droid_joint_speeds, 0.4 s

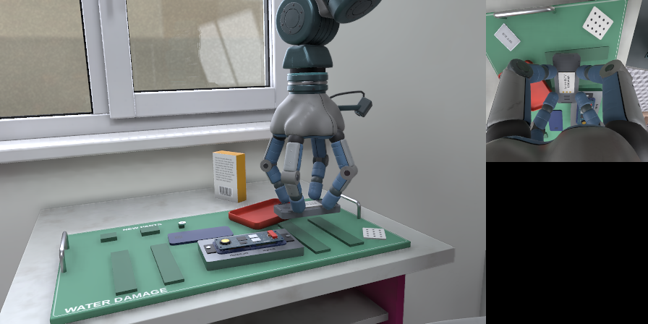R joints 35 -73 12 111 -1 57 -106, 470 123 67, -1 1 -100, -82 57 1, 51, tips 0 -35 157, 34 0 157, 0 34 157, -35 0 157. Torso joints 403. Camera -116 274 246, 98 -9 -20, -10 -99 -3

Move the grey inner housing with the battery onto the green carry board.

[0.05, 0.04, 0.12, 0.07, 0.00, -0.18, -0.09, 0.78, 0.000, 0.000, 0.000, 0.000, 0.000, 0.000, 0.000, 0.000, 0.000, 0.000, 0.000, 0.000, 0.000]
